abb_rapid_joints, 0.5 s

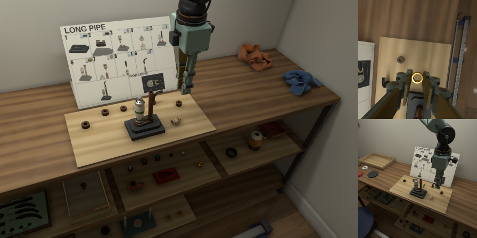R joints -24 51 82 0 45 -154, 867 378 155, 3 2 -100, -4 -100 -2, 25. Torso joints 158. Camera 453 -324 732, 37 64 -67, 90 -43 9
MoveAbsJ [-24.3,50.9,82.1,0.1,45.0,-153.6], vmax, fine, tool0;
g_MoveTo 24.5;
Set_torso [158.0];

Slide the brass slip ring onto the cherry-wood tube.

MoveAbsJ [-26.2,41.2,95.7,0.7,43.1,-151.9], vmax, fine, tool0;
g_MoveTo 0.0;
